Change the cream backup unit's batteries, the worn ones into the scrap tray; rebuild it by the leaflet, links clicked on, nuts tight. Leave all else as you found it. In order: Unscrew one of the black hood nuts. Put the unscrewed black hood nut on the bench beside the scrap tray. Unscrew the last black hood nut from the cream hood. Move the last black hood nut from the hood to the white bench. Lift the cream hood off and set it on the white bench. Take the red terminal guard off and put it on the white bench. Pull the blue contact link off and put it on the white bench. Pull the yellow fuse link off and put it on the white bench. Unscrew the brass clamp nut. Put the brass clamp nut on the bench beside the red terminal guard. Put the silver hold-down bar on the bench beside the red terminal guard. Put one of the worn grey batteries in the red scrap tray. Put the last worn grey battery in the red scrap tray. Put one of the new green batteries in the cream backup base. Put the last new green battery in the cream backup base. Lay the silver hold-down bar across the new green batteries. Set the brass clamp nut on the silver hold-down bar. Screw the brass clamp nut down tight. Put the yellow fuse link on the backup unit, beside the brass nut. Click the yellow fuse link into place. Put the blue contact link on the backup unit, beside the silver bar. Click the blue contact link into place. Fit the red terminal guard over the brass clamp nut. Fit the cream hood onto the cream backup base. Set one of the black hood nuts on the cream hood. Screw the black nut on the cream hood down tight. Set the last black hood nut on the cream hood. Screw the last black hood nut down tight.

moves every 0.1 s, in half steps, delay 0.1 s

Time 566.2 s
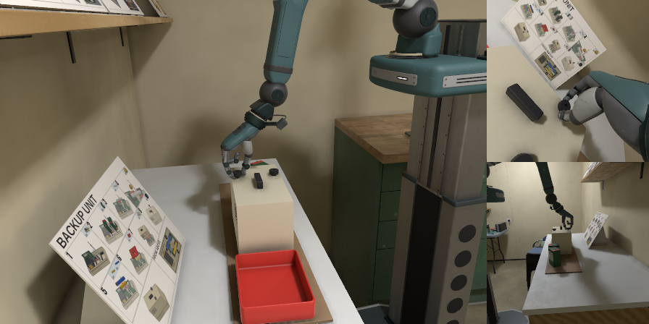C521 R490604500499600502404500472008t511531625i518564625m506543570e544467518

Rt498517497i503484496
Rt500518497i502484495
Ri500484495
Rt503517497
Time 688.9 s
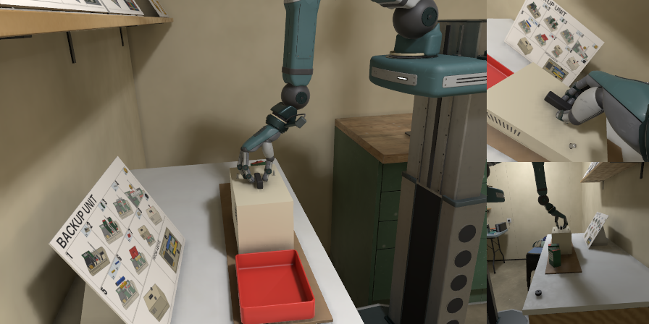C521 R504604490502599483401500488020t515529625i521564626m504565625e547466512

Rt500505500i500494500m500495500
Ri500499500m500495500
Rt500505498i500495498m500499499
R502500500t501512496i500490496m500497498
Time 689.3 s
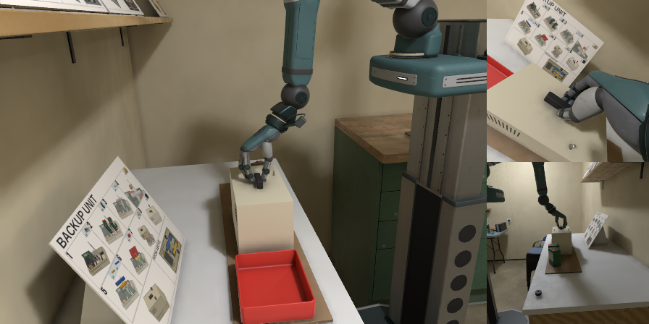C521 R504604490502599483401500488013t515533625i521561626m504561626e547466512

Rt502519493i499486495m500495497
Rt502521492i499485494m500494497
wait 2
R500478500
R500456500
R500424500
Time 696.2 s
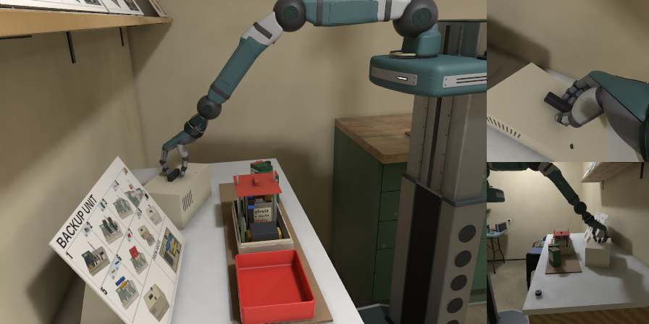C521 R439617539495598483404500527031t515524625i521570626m504570625e531503541

R514450492500498500500t501506499i500495499m500499500
R530444483502496498500t500502500i500498500m500498500
R555450467502492498500t501507499i500495499
R581464452502488498500t500499500i500501500
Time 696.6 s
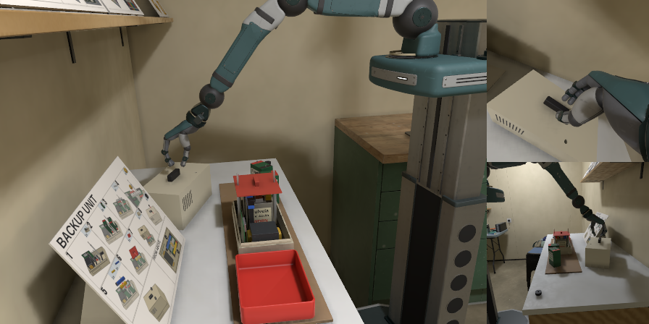C521 R442607537495599484403500525025t515527624i521566625m504568625e533492540

R595476442502486498500
R599484440502486498500
R599488438502484498500
R601488438502484498500
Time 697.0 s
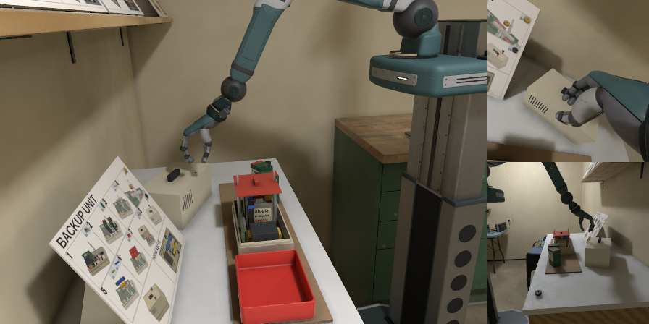C521 R462602526497599485401499516026t515527624i521567625m504568625e537477535

R599488438502484498500
R601488438502482498500
R599490438504480498500
R599492438502480498500
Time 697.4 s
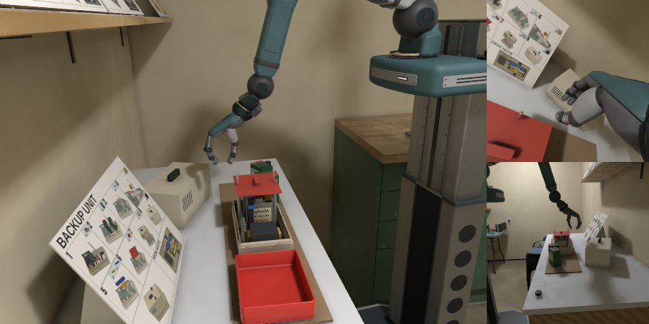C521 R482599514499599487400499504026t515526624i521567625m504568625e543467528

R595498440502480498500
R587506444502482498500
R563516459502486498500
R535524475500492498500
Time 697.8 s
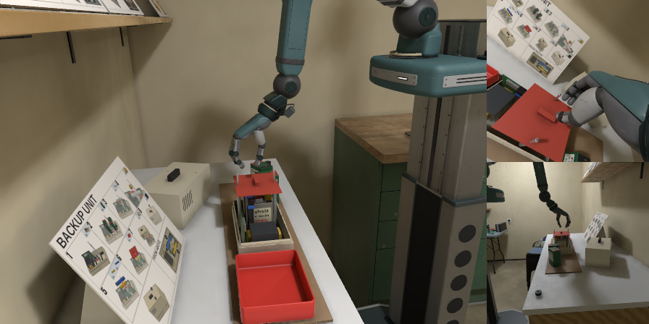C521 R500599504501599489400500491026t515526624i521567625m504568625e547462521

R514518488
R504508494
R502500498500500500500
hold
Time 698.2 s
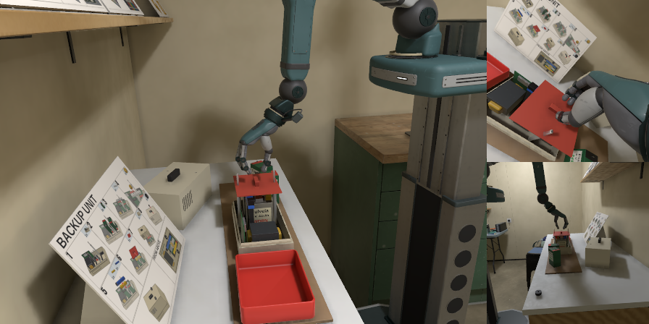C521 R503602501502599489401501489026t515526624i521567625m504568625e546464518

hold
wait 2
R500514498
R498528498500500502500
R498536498
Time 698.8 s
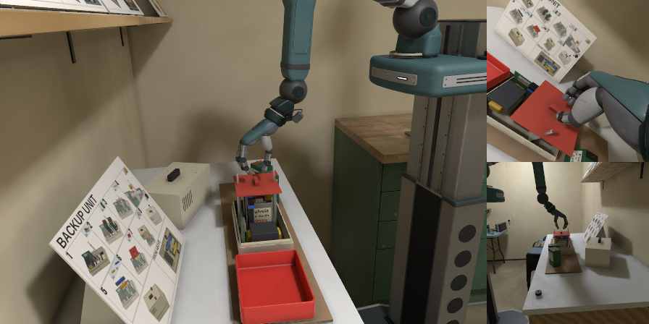C521 R503603501502599489401500489026t515526624i521567625m504568625e546464518

R498532500
R500520500
hold
hold
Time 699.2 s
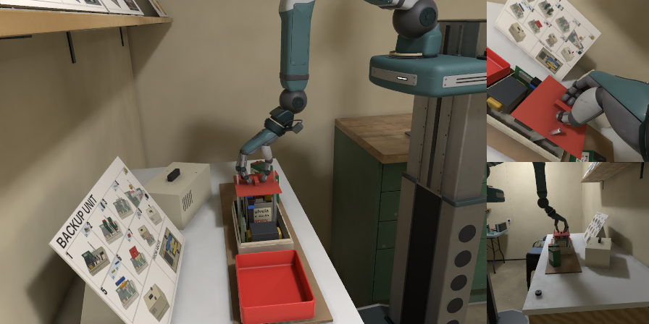C521 R503609501501599489401500489026t515526624i521567625m504568625e543470517

hold
Rt500504500i500495500m500496500
hold
Rt500504500i500495500m500495500
Rt500504500i500495500m500495500
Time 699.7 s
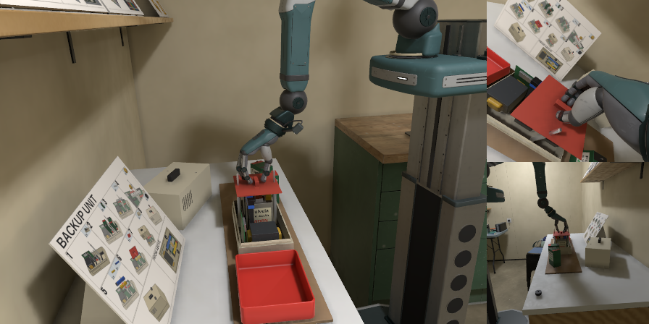C521 R503609501501599489401500489020t515529624i521564625m504565625e543470517

Ri500495500m500495500
Rt500503500i500495500m500495500
Rt500504500i500494500m500495500
Rt500504500i500500499m500498500
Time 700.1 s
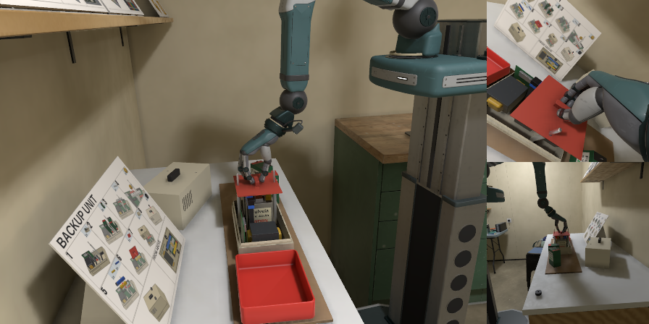C521 R503609501501599489401500489011t515533624i521559626m504559625e543470517

Rt500501500i500497499
Rt500504498i499495498m500498499
Rt501508497i499492498m501496498
Rt501509497i499491497
Ri500492497
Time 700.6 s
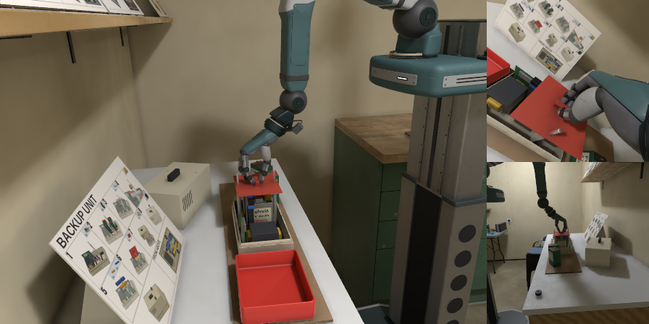C521 R503609501501599489401500489008t515534624i521557626m504558625e543470517

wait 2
R502482500
R502460500
R502434502
R502418506500502500500
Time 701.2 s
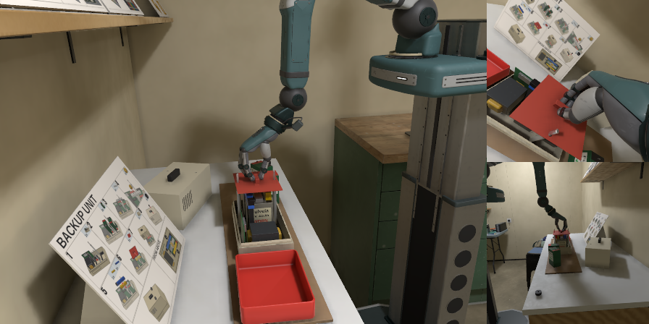C521 R503606501501599489401500489008t516534624i522557625m505558625e544467517

R499422528500508500500
R495440556500514500500
R492470586500520498500
R488494604500526498500
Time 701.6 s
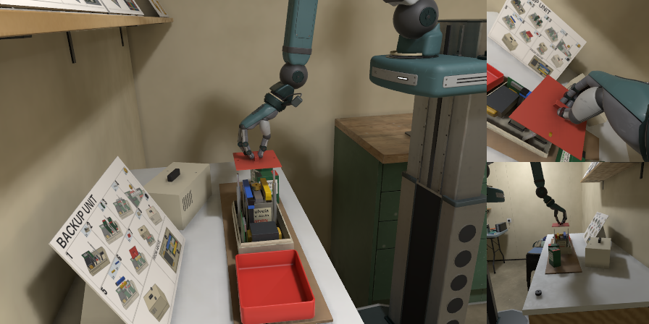C521 R503591507500599489400499494008t516534624i522557625m505558625e552454523

R488512612500528500500
R490522614500526500500
R490528614502526500500
R490530614502526500500
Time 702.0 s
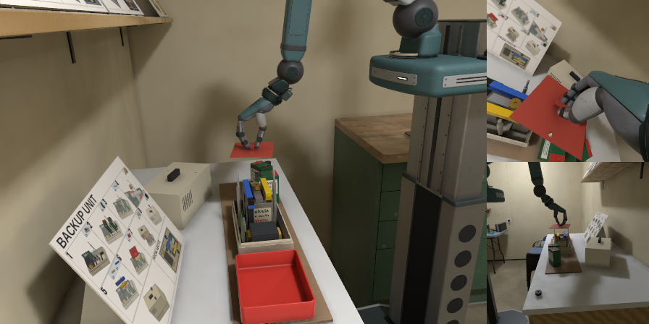C521 R501592528499599489401500512008t516534624i522557625m505558625e551454534

R490530614500526500500
R490530616500526500500
R492530616502526500500
R492528616502524500500
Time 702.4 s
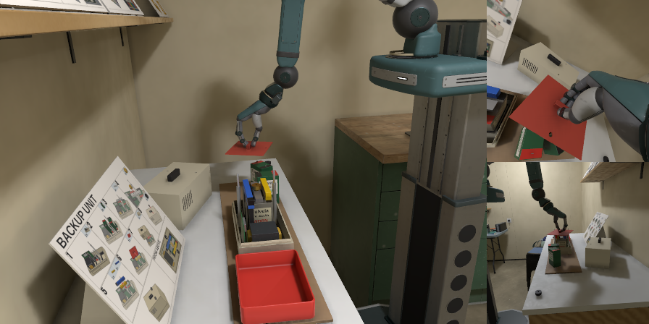C521 R499598550497599489405500531008t516534624i522557625m505558625e547460547

R492530614502524500500
R492530614500524502500
R492532614500524502500
R492534612502522500500
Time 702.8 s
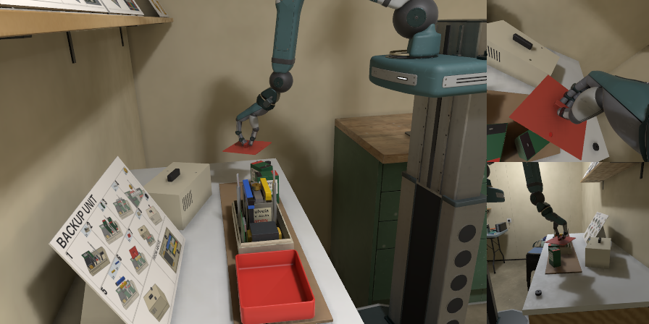C521 R497605572495599490411500546008t516534624i522557625m505558625e546467561

R492540610502520500500
R494544608502518500500
R494552604502518500500
R494558598500516500500
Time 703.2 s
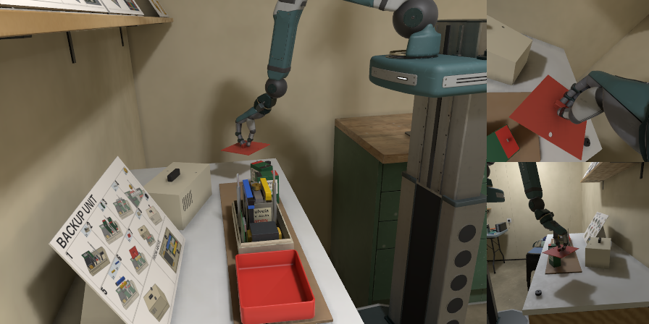C521 R495613594494599491419500559008t516534624i522557625m505558625e546476573

R496568592500514500500
R496576582502512502500
R497584564502510502500
R499586544
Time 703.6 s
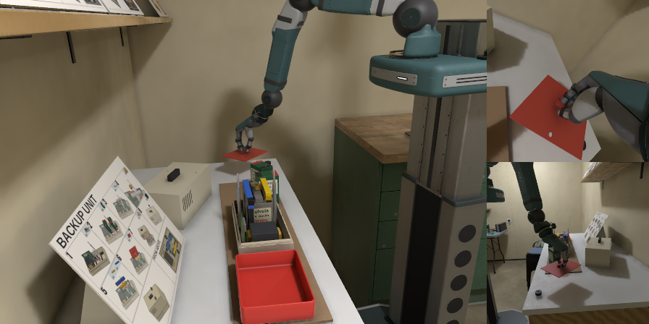C521 R493626612493599492426501567008t516534624i522557625m505558625e547492583

R501570524500504500500
R500548512
R500524504t502509497i499494498
R502508500502500502500
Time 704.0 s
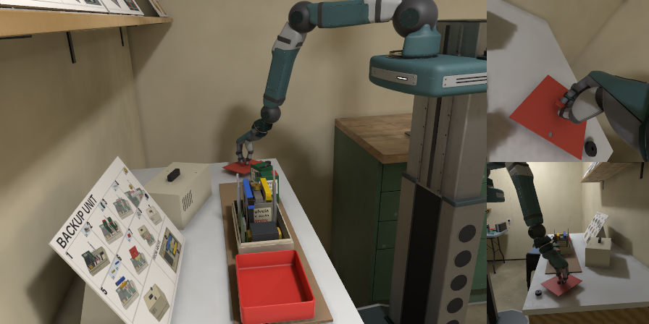C521 R493641618493599491428501569008t516534624i522557625m505558625e547507586

R500500500
hold
hold
hold
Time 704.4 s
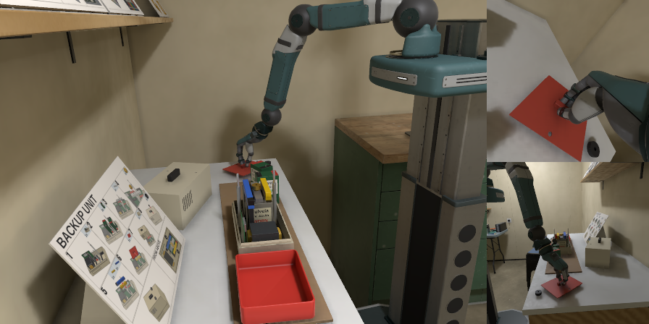C521 R493642619492599492428500569008t516535624i521557625m505557625e547508586

hold
R498506500
R496514500
R498520500
R500518500
R500510500
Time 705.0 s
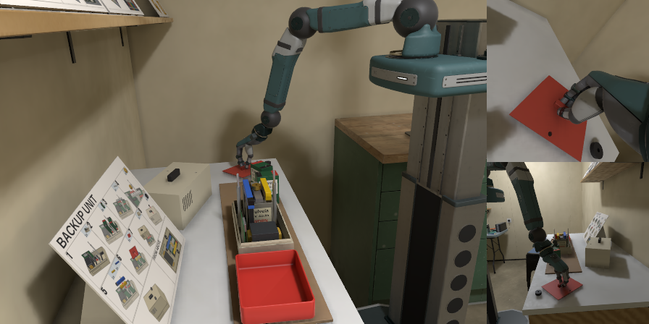C521 R492644619492599492428500569008t516535624i521557625m505557625e547511586

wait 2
Rt500504499i500497499m500498499
Rt500499500i500499500m500499500
Rt500498500i500502500m500502500
Rt500496500i500504500m500505500
Rt500493500i500510500m500510500
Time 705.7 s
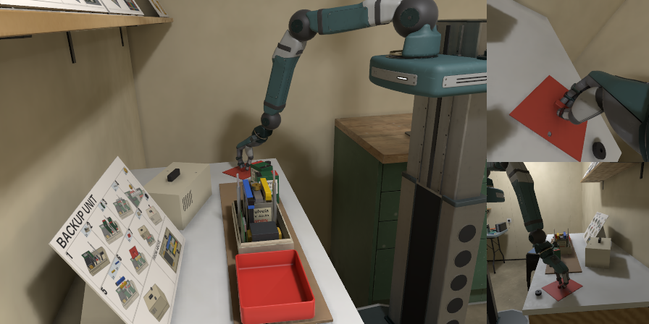C521 R492645619492599492428500569010t516533624i521558626m505558625e547512586

Ri500509500
Rt499497500i500506500
hold
hold
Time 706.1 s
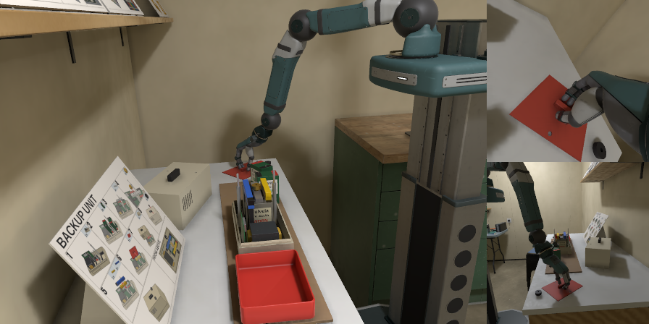C521 R492646619492599492428500569026t515526624i521568626m505567625e547512586

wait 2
R500480500
R500458496
R500432480500496500500
R501418458500494500500
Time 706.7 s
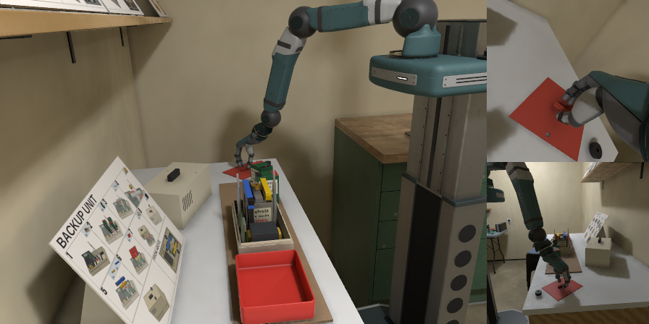C521 R492642618492599492428500569026t515527624i521568626m505568625e547508586

R503418430500490500500
R502428408498486500500
R504442394498484500500
R504450388498482500500
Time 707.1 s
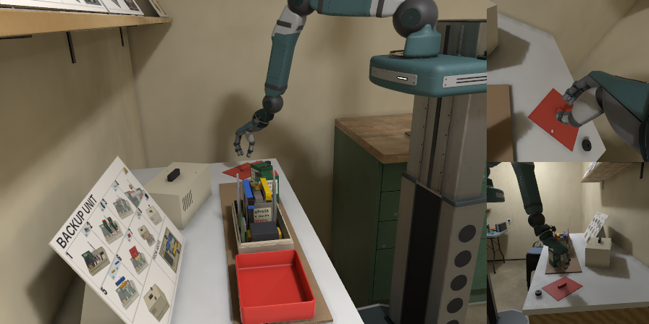C521 R493626606492599492424499564026t515527624i521568626m505568625e545491580

R504456384498480500500
R501458382498480500500
R501460382498478500500
R501460382498478500500
